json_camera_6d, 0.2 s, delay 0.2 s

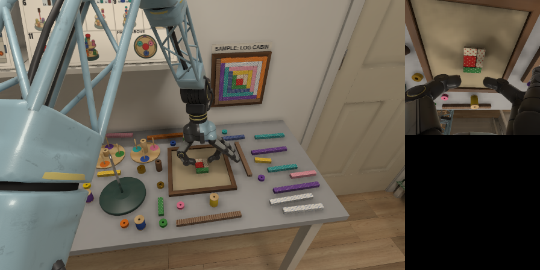R -1 101 864, 7 86 50, 98 -14 11, 44, tips 0 -35 158, 30 125 157, 0 32 160, -30 124 157. Camera 679, 1 -78 -63
{"arm": {"position": [-0.001, 0.101, 0.864], "rotation": [-0.159, -0.484, 0.860, 0.985, -0.137, 0.105], "gripper": 0.044, "thumb": [0.000, -0.035, 0.158], "index": [0.030, 0.125, 0.157], "middle": [0.000, 0.032, 0.160], "ring": [-0.030, 0.124, 0.157]}}

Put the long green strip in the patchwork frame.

{"arm": {"position": [-0.019, 0.102, 0.838], "rotation": [-0.530, -0.413, 0.741, 0.840, -0.376, 0.391], "gripper": 0.026, "thumb": [0.000, -0.029, 0.157], "index": [0.030, 0.124, 0.157], "middle": [0.000, 0.024, 0.159], "ring": [-0.030, 0.125, 0.158]}}
